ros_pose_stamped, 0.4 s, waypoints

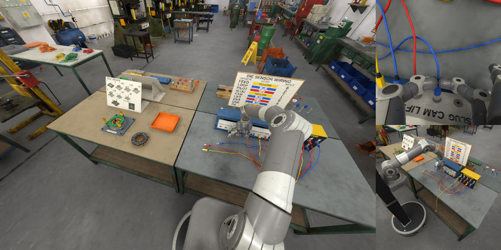R 753 -71 53, 5 -17 -98, 2 98 -17, 0, tips 0 -14 158, 30 107 170, 0 10 160, -30 108 169. Base. Camera 14 179 888, 64 19 -74, 29 -96 0
pose: {position: {x: 0.7530, y: -0.0711, z: 0.0529}, orientation: {x: 0.008, y: 0.996, z: -0.088, w: 0.025}}
gripper: {position: 0.0005}
thumb: {thumb_x: 0.0000, thumb_y: -0.0136, thumb_z: 0.1581}
index: {index_x: 0.0303, index_y: 0.1074, index_z: 0.1697}
middle: {middle_x: 0.0000, middle_y: 0.0102, middle_z: 0.1601}
ring: {ring_x: -0.0303, ring_y: 0.1083, ring_z: 0.1694}
base: {forward: 0.0000, left: 0.0000, turn_left: 0.000}

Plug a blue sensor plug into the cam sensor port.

pose: {position: {x: 0.7626, y: -0.0715, z: 0.0545}, orientation: {x: 0.007, y: 0.996, z: -0.088, w: 0.028}}
gripper: {position: 0.0000}
thumb: {thumb_x: 0.0000, thumb_y: -0.0086, thumb_z: 0.1551}
index: {index_x: 0.0303, index_y: 0.1068, index_z: 0.1698}
middle: {middle_x: 0.0000, middle_y: 0.0018, middle_z: 0.1552}
ring: {ring_x: -0.0303, ring_y: 0.1099, ring_z: 0.1683}
base: {forward: 0.0001, left: 0.0000, turn_left: 0.000}
